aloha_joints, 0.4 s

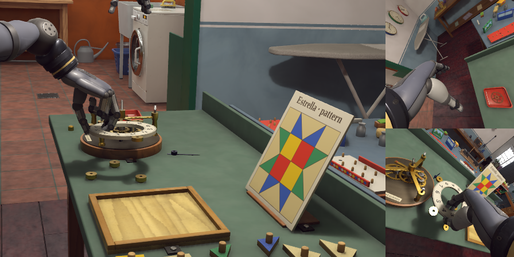R joints -56 58 39 140 31 -67 55, 338 -429 896, 3 -4 -100, 92 -39 4, 19, tips 15 29 124, 24 62 126, 6 63 125, -10 43 56, -22 42 51. L joints 84 6 -61 78 43 -98 57, 630 -25 1110, 0 0 -100, -100 0 0, 96, tips 15 12 123, 21 -106 124, 4 -106 125, -13 -107 122, -28 -104 102. Torso joints 696. Base. Camera -137 -1465 1230, 55 79 -28, 83 -56 5
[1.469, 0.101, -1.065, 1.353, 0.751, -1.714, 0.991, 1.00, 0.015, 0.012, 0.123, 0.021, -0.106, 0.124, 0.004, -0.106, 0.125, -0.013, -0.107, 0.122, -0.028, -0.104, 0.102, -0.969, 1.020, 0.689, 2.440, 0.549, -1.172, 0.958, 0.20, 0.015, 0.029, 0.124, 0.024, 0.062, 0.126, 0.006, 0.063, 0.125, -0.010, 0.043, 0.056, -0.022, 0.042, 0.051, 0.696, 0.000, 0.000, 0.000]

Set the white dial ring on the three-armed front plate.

[1.469, 0.102, -1.064, 1.353, 0.751, -1.714, 0.991, 1.00, 0.015, 0.012, 0.123, 0.021, -0.106, 0.124, 0.004, -0.106, 0.125, -0.013, -0.107, 0.122, -0.028, -0.104, 0.102, -1.109, 1.059, 0.964, 2.262, 1.290, -0.889, -0.046, 0.04, 0.018, 0.056, 0.114, 0.022, 0.047, 0.121, 0.006, 0.049, 0.119, -0.010, 0.044, 0.056, -0.022, 0.042, 0.051, 0.695, 0.000, 0.000, 0.000]
